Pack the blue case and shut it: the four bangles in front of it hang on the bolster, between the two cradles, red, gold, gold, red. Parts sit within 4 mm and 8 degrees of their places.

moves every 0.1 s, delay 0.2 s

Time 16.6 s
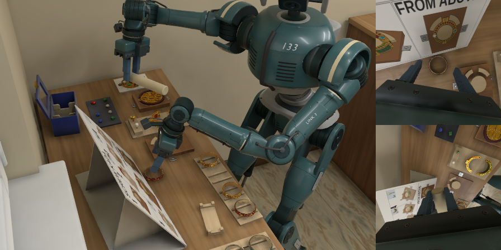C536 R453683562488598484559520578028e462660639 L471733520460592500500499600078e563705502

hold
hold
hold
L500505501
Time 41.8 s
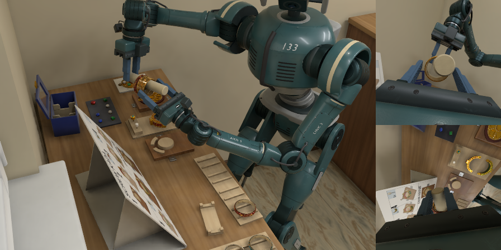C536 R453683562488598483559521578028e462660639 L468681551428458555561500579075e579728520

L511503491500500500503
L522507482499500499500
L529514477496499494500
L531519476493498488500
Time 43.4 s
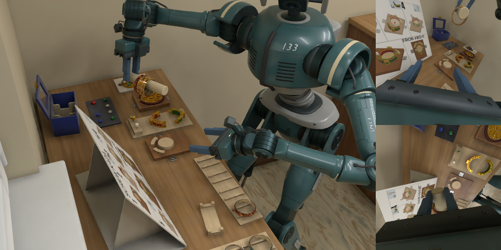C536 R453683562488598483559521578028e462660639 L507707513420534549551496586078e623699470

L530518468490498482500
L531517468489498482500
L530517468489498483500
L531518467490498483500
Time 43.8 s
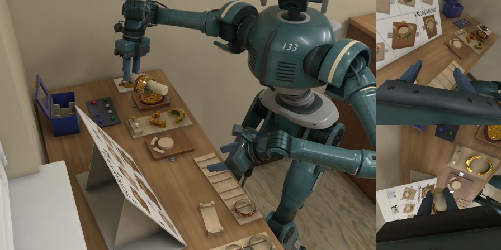C536 R453683562488598483559521578028e462660639 L521715498432563538547496588078e633688467

L531517467490498482500
L530517469490498482500
L526521473490497483500
L519523480491498486500
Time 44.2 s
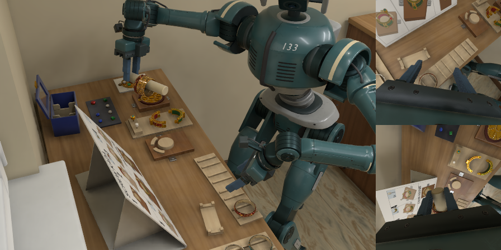C536 R453683562488598483559521578028e462660639 L534723484450583526543498590078e637683466

L510516490494499491500
R500499500500500500500 L503506497
hold
hold
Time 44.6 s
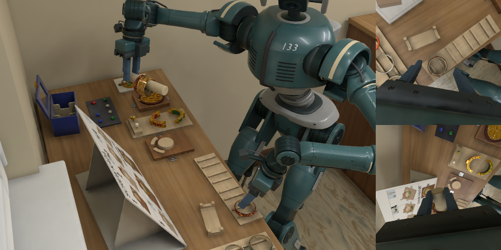C536 R453683562488598483559521578028e462660639 L539729479461591517541500591078e636683466

L500504500
L500510500
L500519501
L501524502501500500500
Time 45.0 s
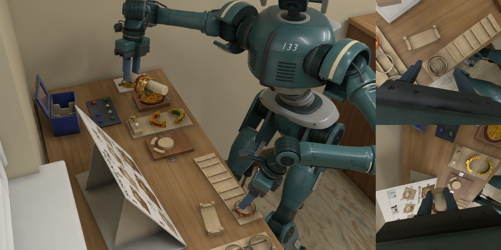C536 R453683562487598483559521578028e462660639 L540731479461591517541501591078e636683466

L501523501
L500518500
L500512500
R500500500 L500507501500500500474
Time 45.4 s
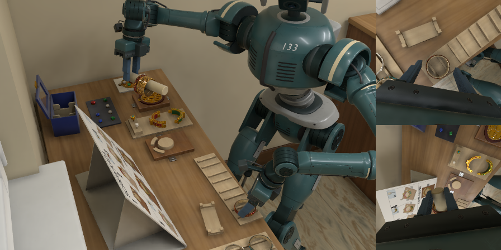C536 R453683562487598483559521578028e462660639 L540739479461591518541500591078e636686467

hold
hold
hold
hold
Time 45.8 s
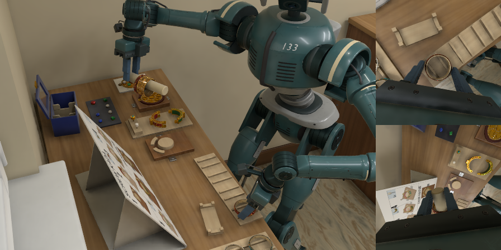C536 R453683562487598483559521578028e462660639 L540742480461591518541500591063e636687467

hold
hold
L500491500
L499482501501500502500
L495470505504501508500
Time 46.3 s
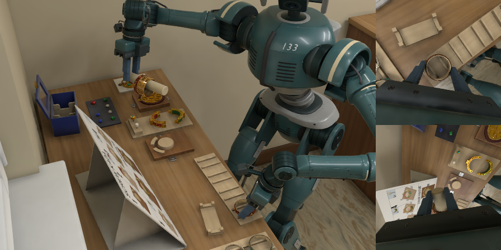C536 R453683562487598483559521578028e462660639 L540741480461590518541500591062e636687467

L490464510508502514500
L483466517510502517500
L477473523510502517500e502501501
L474476527511502517500e497503500
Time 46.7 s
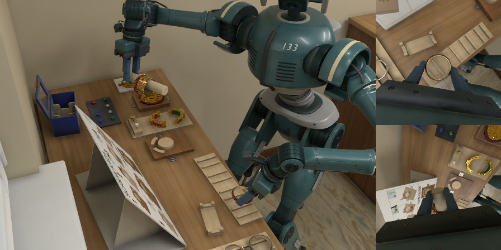C536 R453683562487598483559521578028e462660639 L537729482450583525543499590062e639685467

L474476528511502517500e495508501
L474476527510502518500
L475476527510502518500
L475476527510502517500
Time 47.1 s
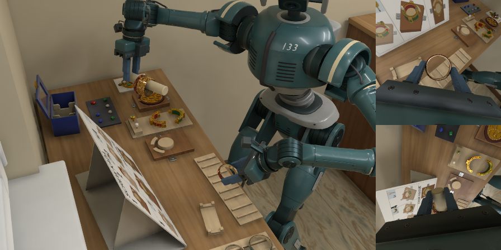C536 R453683562487598483559521578028e462660639 L526718494433563538546496589062e639686468

L475475527510503517500
L476475527510503518500
L476475526510502518500
L477476526510502517500
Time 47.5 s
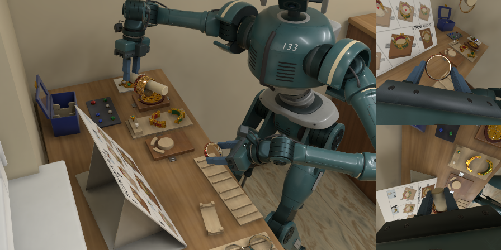C536 R453683562487598483559521578028e462660639 L514707506420535549551495586062e633695470

L477475526510502517500
L477475526510502517500
L477475527510502517500
L478475526510502517500
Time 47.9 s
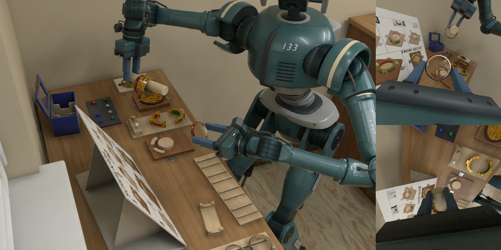C536 R453683562487598483559521578028e462660639 L506697516417510554554496584062e626704473

L478475525510502517500
L478475526510503518500
L478477526510502517500
L480483522509502515500
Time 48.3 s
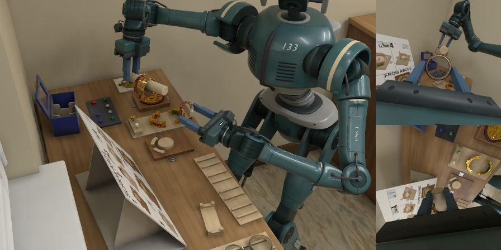C536 R453683562487598483559521578028e462660639 L495685528421478557559498581062e609722489

L482489518508501513500
L489495510505501508500
L496498504
hold
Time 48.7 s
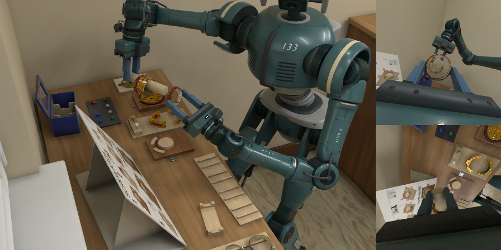C536 R453683562487598483559521578028e462660639 L488680535428457554560500580062e598731506

hold
hold
L493501506
L485502512
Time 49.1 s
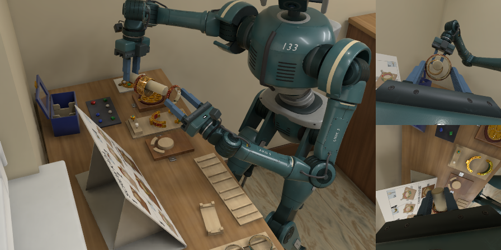C536 R453683562487598483559521578028e462660639 L488680535428457555560500580062e598731506

L476503519499500500500
L471504522
L472503521
L475502519
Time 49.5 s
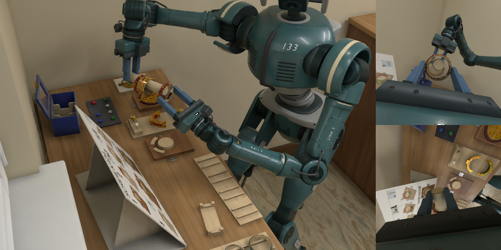C536 R453683562487598483559521578028e462660639 L479681542428458555561500580062e589730511

L483501513
L490501508
L496501503
L499500501500500500513
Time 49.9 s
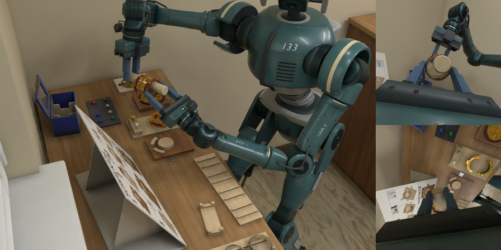C536 R453683562487598483559521578028e462660639 L471682548428458555561500580062e582729515

hold
hold
hold
hold
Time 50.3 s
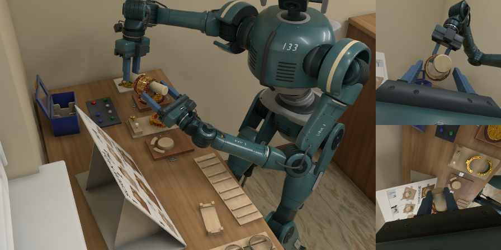C536 R453683562487598483559521578028e462660639 L471682549428458555561500580075e582729516

hold
L512507490500500500503
L526514480
L536519473
L538517471
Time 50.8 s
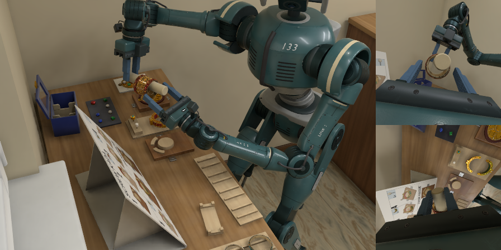C536 R453683562487598483559521578028e462660639 L474684546428458555560500580078e584730515

R498500502500501500500 L540510470
R494502504500502500500 L540501471
R485505510500504500500 L534495475
R476509516500506500500 L525493481
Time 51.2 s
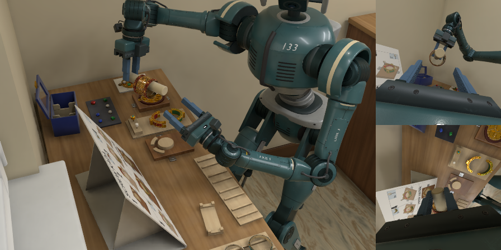C536 R453683562487598483560521577028e462660639 L490689534427458555560500580078e600734511

R468512521500508499500 L513495489
R465513523500509499500 L505498496
R463513524499509500500
R462513525500510500500
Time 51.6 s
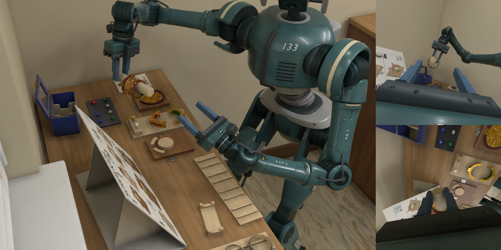C536 R442688569487598485567520571028e463662644 L499688527428458555560500580078e610734506

R463513524500510500500
R464513523500509500500
R464513524500509500500
R464513525500510500500
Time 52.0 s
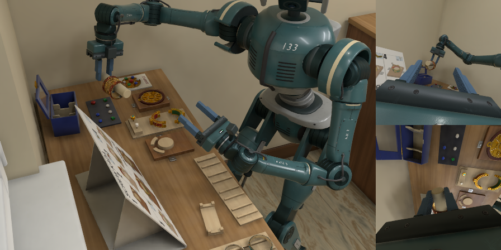C536 R424694580484598488577520560028e466664651 L499688527428458555560500580078e610734506

R463513524500510500500
R463514524500509500500
R464514524500509500500
R464514524500510500500e497499494
